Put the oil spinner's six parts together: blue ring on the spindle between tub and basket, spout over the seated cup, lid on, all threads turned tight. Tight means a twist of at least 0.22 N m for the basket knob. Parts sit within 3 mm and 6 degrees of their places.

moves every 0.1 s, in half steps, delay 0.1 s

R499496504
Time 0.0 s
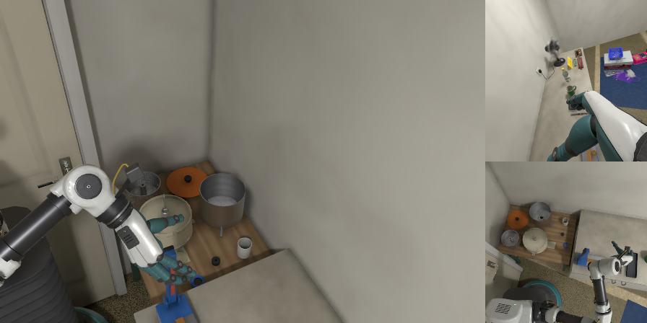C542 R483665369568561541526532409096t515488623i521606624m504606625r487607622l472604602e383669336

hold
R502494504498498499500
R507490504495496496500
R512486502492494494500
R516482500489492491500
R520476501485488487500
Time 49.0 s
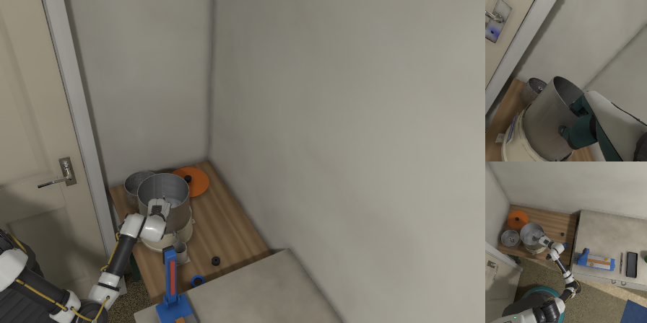C542 R441794495498591541493459591000t515536623i520550624m505548623r487548621l473557609e409780385

hold
Rt500516493i500500499m500510503r499509502l500508500
Rt503475502i499508501m500510502r500509501l500512501
Rt507464503i498508501m501509500r501508500l500512500
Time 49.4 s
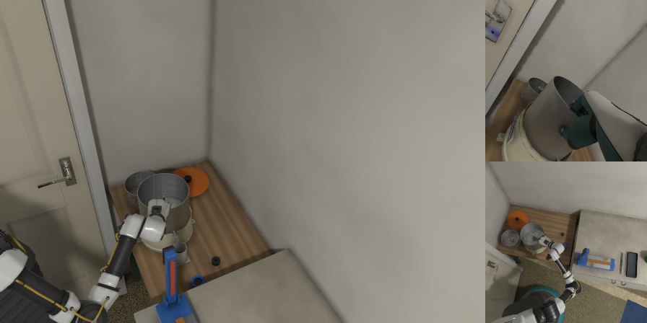C542 R442795494498591541493459591000t515538622i520553625m505553625r487552622l472562609e409780385

Rt513461502i497508500m501511501r500510501l502512499
R497500503497500500500t502475499i500508500m500512502r499511501l500509499
Rt495482497i502509500m499511501r499510500l499505500
Rt491486497i503510501r500509499
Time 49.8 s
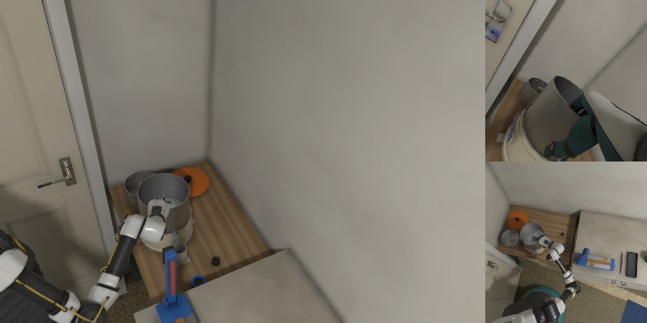C542 R441795495497591541493459591054t523496625i518563625m505567626r487565623l473576608e409780385

R498498499r500508499
Ri501503500
Rr500503499l500499500
Rt499499500
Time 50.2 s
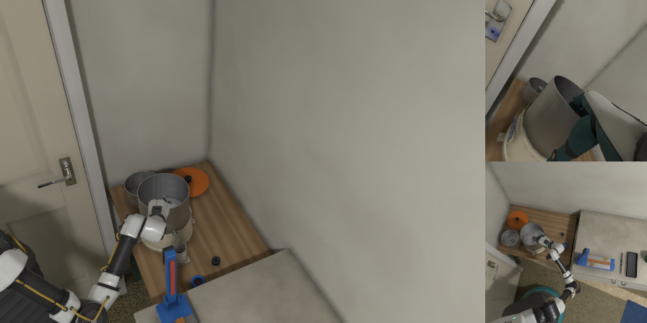C542 R441795495497591540493459591072t516485622i521571626m504571626r487574622l472576609e409780386

hold
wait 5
R499486502498500499500
R499472502497500500500
R497452503494500500500
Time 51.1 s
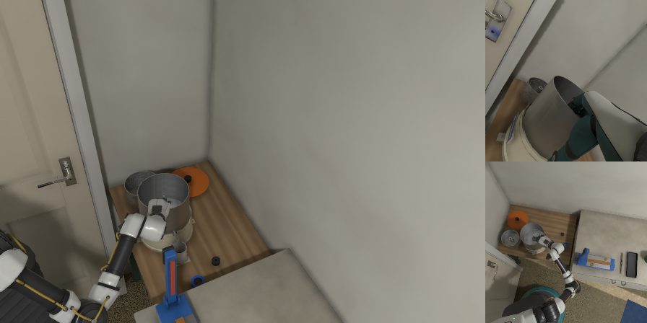C542 R442795495498592540493460591072t515484622i521571625m504571626r487575621l472576609e409780386

R499436502492502501500
R508424499487506500500
R522422493486512501500
R542438481487522500500
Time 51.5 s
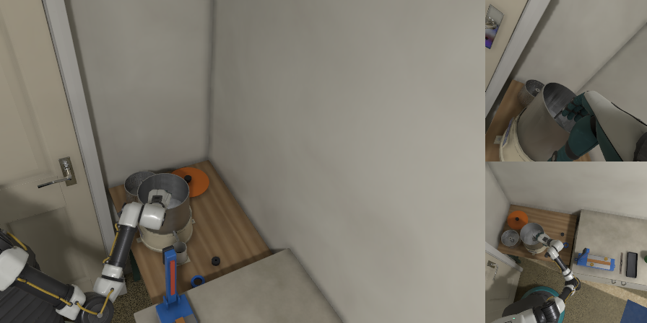C542 R443781494498594534496466594072t515484622i521571625m504571626r487575621l472576609e413777390

R563460469486530498500
R575490458486538498500
R580518455486542501500
R574548456487542502500
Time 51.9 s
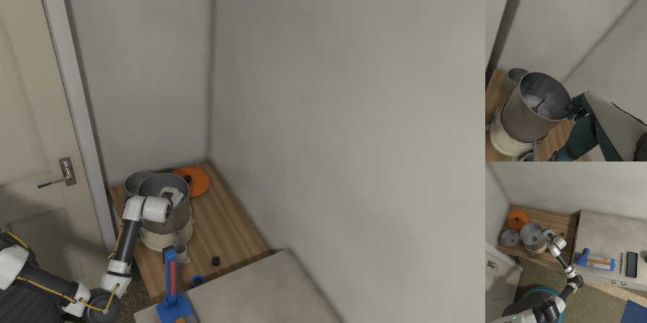C542 R457776487505597524517476595072t515484622i521571625m504571626r487575621l472576609e419771389

R565568461489542504500
R554586464489540507500
R548594468491538508500
R544600467492538506500
